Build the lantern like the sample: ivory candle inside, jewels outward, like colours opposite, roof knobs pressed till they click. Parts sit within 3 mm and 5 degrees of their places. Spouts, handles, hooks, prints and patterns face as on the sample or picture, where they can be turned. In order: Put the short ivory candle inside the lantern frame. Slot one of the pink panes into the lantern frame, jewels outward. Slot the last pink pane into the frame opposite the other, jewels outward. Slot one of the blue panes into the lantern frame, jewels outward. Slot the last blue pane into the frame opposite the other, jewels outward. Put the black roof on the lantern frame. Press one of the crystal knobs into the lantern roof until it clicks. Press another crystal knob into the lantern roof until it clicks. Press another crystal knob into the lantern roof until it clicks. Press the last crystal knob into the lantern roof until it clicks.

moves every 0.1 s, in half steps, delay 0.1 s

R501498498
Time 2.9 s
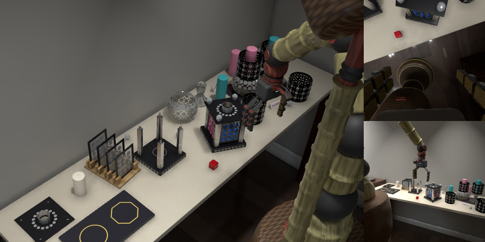C541 R580762555500600500585500552132e599626475

B502499500
B509497500
B518495500
B525493500
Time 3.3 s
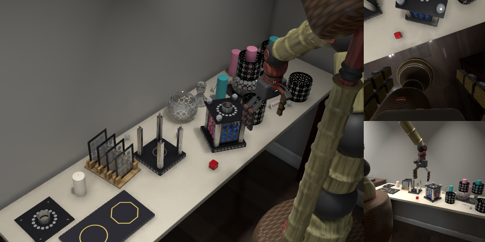C541 R580761558500600500585500552132e597626479

B531490500
B536489500
B538489500
B538489500
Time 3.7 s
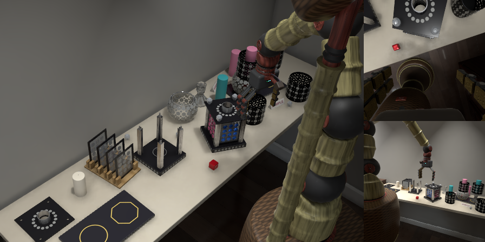C541 R576762572500600500585500552132e595627490

B535489500
B531490500
B524493500
B516495500
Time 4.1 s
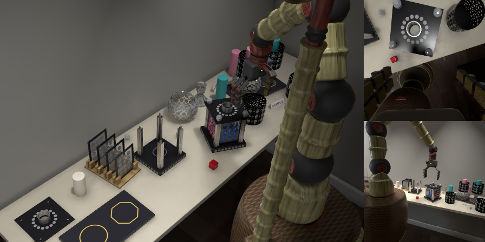C541 R572762586500600500585500552132e591626505

B508498500
hold
hold
hold
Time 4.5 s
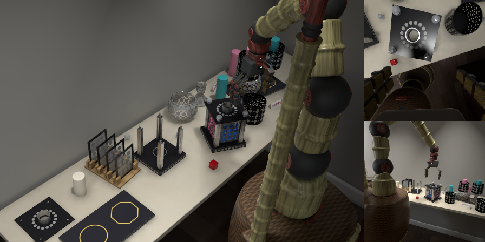C541 R572761589500600500586500552132e590626509

R499498502
hold
hold
hold
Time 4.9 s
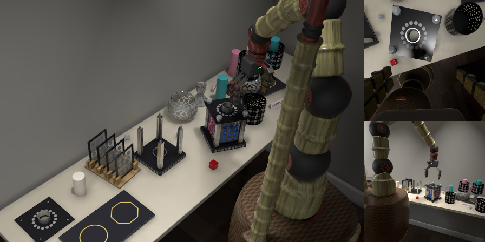C541 R571762589500600500585500552132e590626509

R489496491500502500460
R472498484500504500460
R446498474500508500460
R423498462500512500500
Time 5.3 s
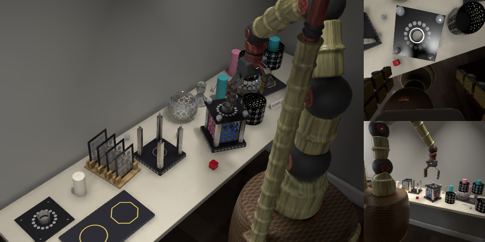C541 R567762587500600500587500550130e589626509

R406496455500514500460
R400496450499516502460
R398496449499520502460
R399498452501520503462
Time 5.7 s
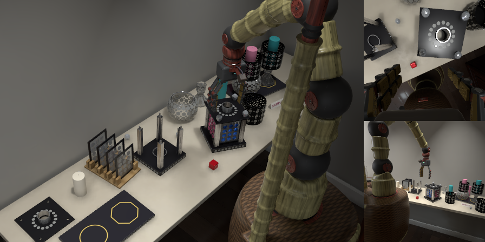C541 R547761577501600500592499539098e584626505

R399498452501522503500
R399498452498522504500
R399496452498524504500
R399496452499524502500
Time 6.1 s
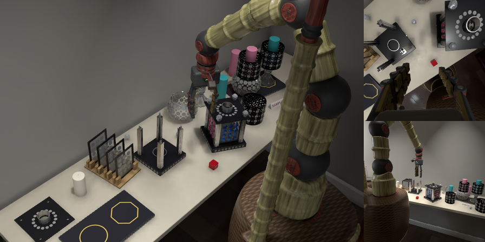C541 R524762567501600501597499523064e577626503

R397496451499524502500
R400498450498526504500
R399496452498528504500
R399496452499526502500
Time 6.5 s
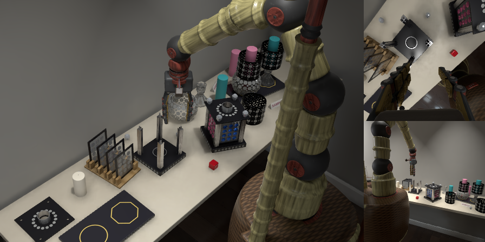C541 R501762556501600500600499504064e567628503

R399498452499526502500
R399498452498526504500
R399496452498526504500
R399496452499526502500
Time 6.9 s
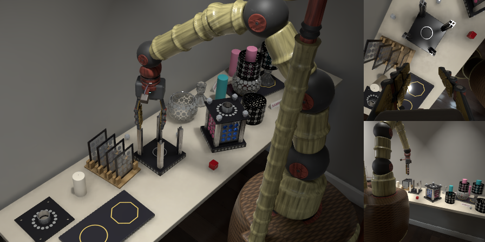C541 R479762546501600500599499484064e555632502

R399498452501526503500
R401500453501526503500
R401506453499526502500
R401512453498524504500
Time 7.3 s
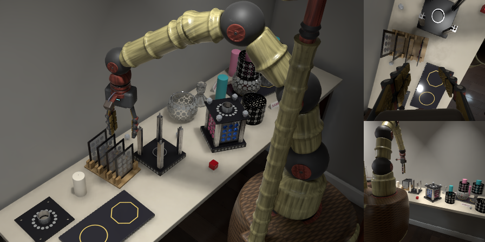C541 R456762535501600501594499465064e542638501

R402524454498522504500
R408532456501522503500
R413548458501522503500
R423562462499520502500
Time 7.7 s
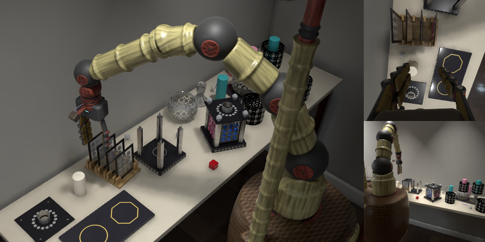C541 R435769525501600501586499450064e526648499

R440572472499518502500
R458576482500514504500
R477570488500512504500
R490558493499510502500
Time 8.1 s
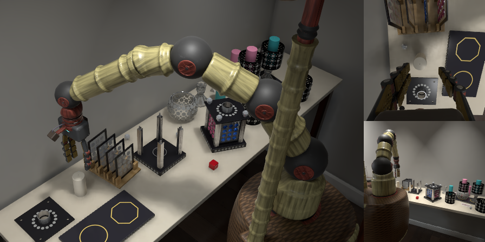C541 R422785519501600500579499439064e513662498

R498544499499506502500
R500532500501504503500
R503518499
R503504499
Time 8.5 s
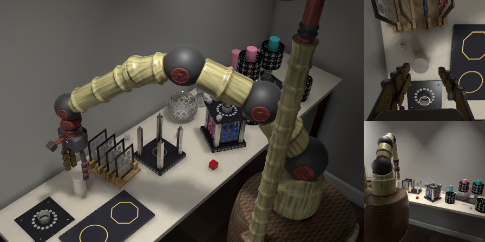C541 R421795519501600500576500435064e508668499

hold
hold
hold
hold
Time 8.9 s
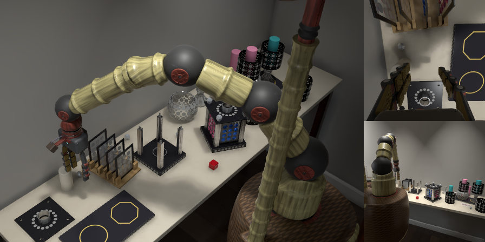C541 R421795519500600500576500435064e508668499

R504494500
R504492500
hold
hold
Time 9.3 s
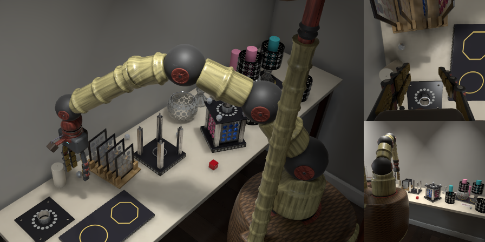C541 R421795519500600500576500436064e509668499

hold
R503490499500496500500
R502484501500490500500
R494478504502482501500
R485478509502474501500
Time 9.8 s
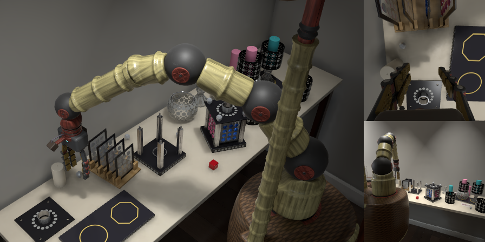C541 R421793519500600500580500440064e509667499

R478482510504468502500
R477486514504466502500
R476490511504464502500
R477492512504464502500
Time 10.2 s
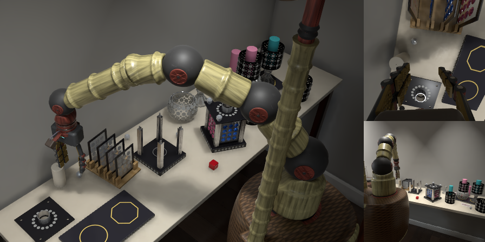C541 R416790522499600503592502461064e507669499

R477494512504464502500
R477496512504464502500
R479496513504464500500
R477496512504464500500
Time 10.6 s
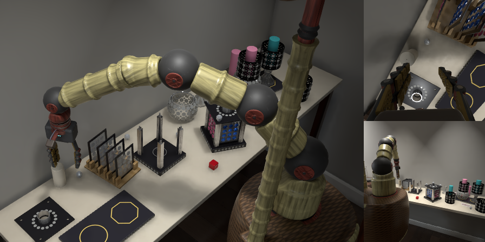C541 R410790525497600505599503488064e505672500

R477500512504466502500
R477502512504466502500
R479504513504468500500
R482504512504472500500
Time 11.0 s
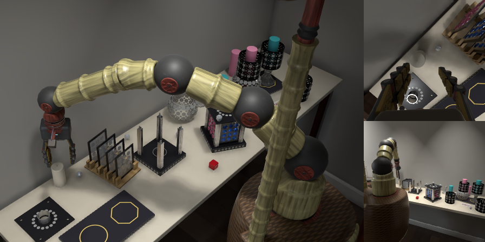C541 R404791528496600507599503517064e501678501

R486508507504478500500
R491510505504482502500
R495510502502486501500
R499506502502490501500
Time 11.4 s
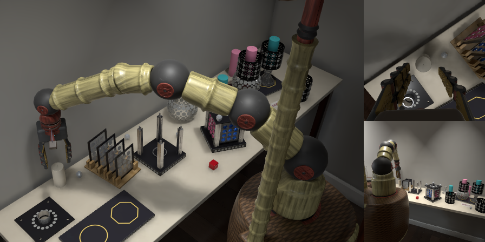C541 R401793529495599509595502530064e500681501

R502504501500494500500
hold
hold
hold
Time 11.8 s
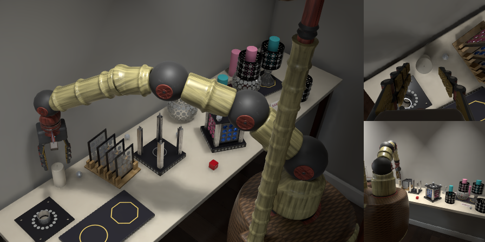C541 R400795529495599509594502534064e499683501

R504496500
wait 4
R504508502
R503520503
R500534504
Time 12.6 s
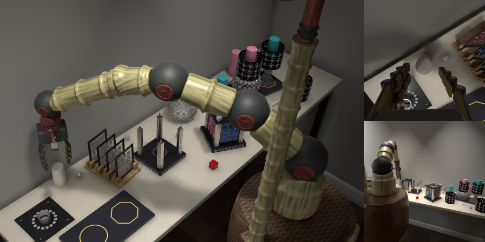C541 R401796530495599509594502534064e499683501

R498540506502500501472
R500542504
R501532503
R502518501
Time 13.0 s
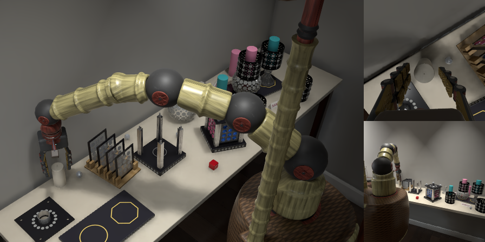C541 R400807531495599509594501534064e496691502

hold
R503496499
R504496500
hold
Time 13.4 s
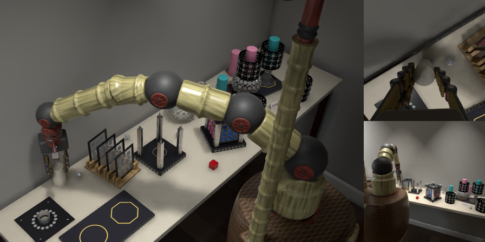C541 R400808531495599509594502534043e496691502

hold
R503496499500500500491
hold
hold
hold
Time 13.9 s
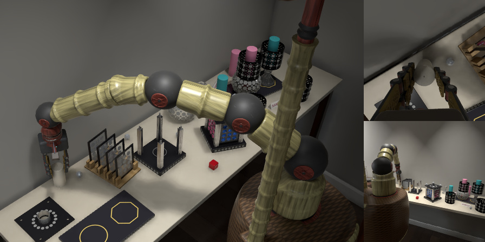C541 R400808531495599509594502534042e496691503

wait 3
R503484497
R504466495
R507436494499506502500
R513412495499512502500
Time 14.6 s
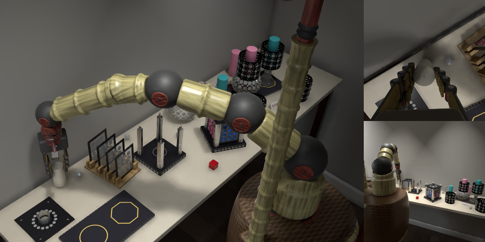C541 R400805531495599509594502534042e496689502

R521396496498516499500
R527392498499520497500
R535394504499524497500
R548398510498526499500
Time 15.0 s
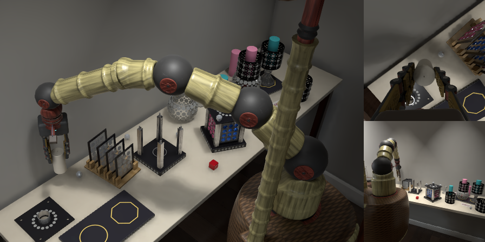C541 R404782530496599509598502520042e504672501

R562406518498526499500
R573414523499528497500
R582430531499530497500
R589442536499530497500
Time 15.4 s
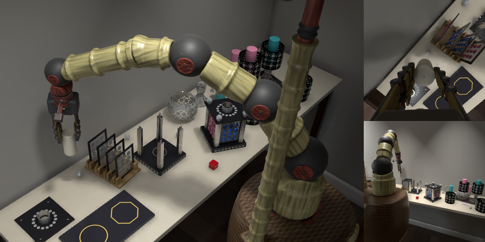C541 R415765534498600509600502503042e513660501

R596458539499530497500
R599470543499530497500
R602482546499532497500
R602488546501532498500
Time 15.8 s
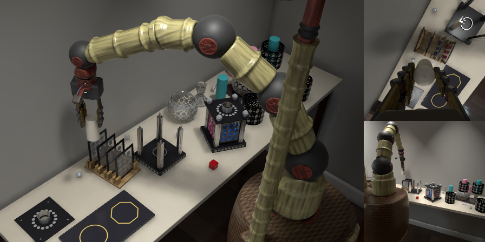C541 R437756544500600508597502478042e531645504

R602494546502530496500
R602496546502528496500
R603502549501528498500
R601502548501526498500
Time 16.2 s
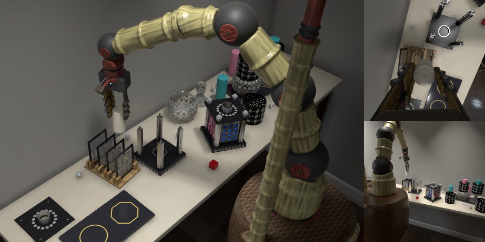C541 R459755554503600508590501457042e543638506

R602506546502524496500
R598508546502522496500
R588514542501520498500
R576520535501516498500
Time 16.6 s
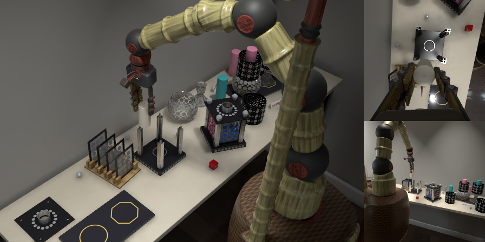C541 R480758564506600508581500441042e553635508

R552532525501510498500
R529540515503506499500
R513538506
R506526502
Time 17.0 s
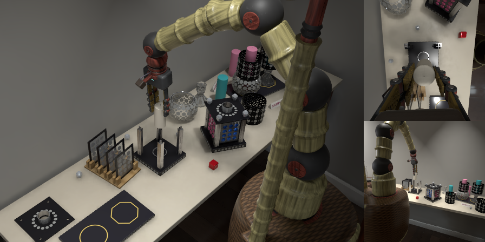C541 R489765569507599508577500436042e554636511

R504512500
R504504500
hold
R503496499
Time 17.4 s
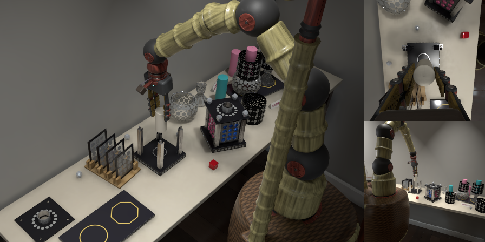C541 R490769570507599508576500436042e552637512

hold
hold
R502508501
R502522501
R500548504
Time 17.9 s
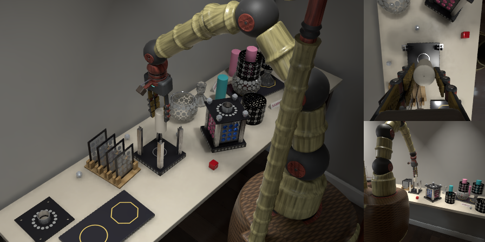C541 R490771570507599508576500436042e552638512

R499568506
R500578504
R502576501
R503566499
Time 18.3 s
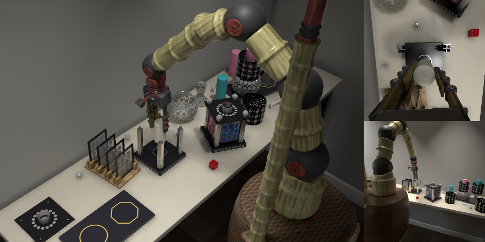C541 R489788571508599508576499435042e544646519

R504556500
R504542500
R503530499499500502500
R503522499
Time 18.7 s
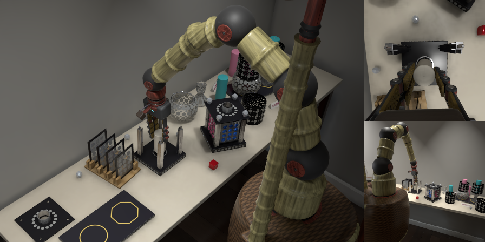C541 R489798571507599508576500436042e541651521

R503518499
R503510499
R503502499
hold
